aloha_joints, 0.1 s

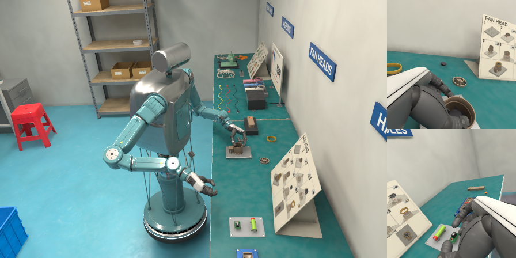R joints -35 56 26 124 4 -35 131, 459 -463 148, 78 38 -50, 44 -90 0, 17, tips 17 24 106, 17 69 107, 7 44 74. L joints 10 25 -32 118 14 -44 77, 463 46 60, 18 -79 -58, -97 -24 3, 24, tips 19 -20 124, 15 -76 126, 6 -44 74. Torso joints 283. Base. Camera 737 -1438 1045, -31 81 -50, 95 31 -7
[0.180, 0.433, -0.566, 2.054, 0.250, -0.762, 1.347, 0.25, 0.019, -0.020, 0.124, 0.015, -0.076, 0.126, 0.006, -0.044, 0.074, -0.611, 0.972, 0.447, 2.168, 0.072, -0.613, 2.293, 0.18, 0.017, 0.024, 0.106, 0.017, 0.069, 0.107, 0.007, 0.044, 0.074, 0.283, 0.000, 0.000, 0.000]

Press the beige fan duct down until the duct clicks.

[0.171, 0.430, -0.569, 2.034, 0.244, -0.742, 1.341, 0.28, 0.014, -0.018, 0.125, 0.015, -0.076, 0.125, 0.007, -0.044, 0.074, -0.610, 0.973, 0.446, 2.168, 0.073, -0.614, 2.294, 0.18, 0.017, 0.024, 0.106, 0.017, 0.069, 0.107, 0.007, 0.044, 0.074, 0.282, 0.000, 0.000, 0.000]
